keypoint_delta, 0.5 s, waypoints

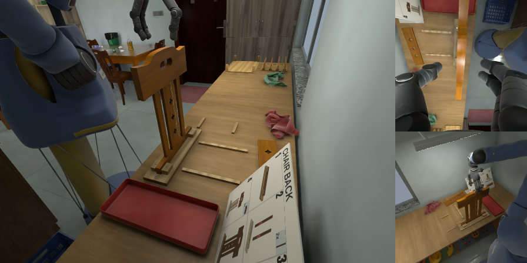R -133 71 706, -3 100 1, -93 -3 37, 84, tips 0 -54 177, 15 52 178, -15 52 178. Base. Camera 587, -3 55 83, 100 6 0

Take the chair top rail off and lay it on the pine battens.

R501500500503501499495500502t500500500i500500500m500500500 B497500507
